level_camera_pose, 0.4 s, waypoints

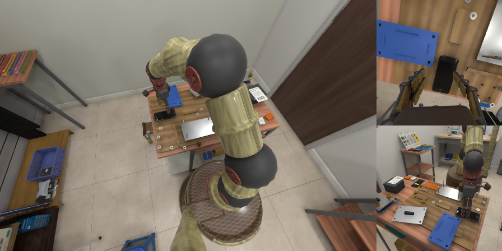R -142 680 498, 0 100 0, 52 0 -85, 78. Camera 761, 0 88 47, 100 0 0
R465670375500600500552500415078

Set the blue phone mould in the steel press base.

R469670395500600500598500480127
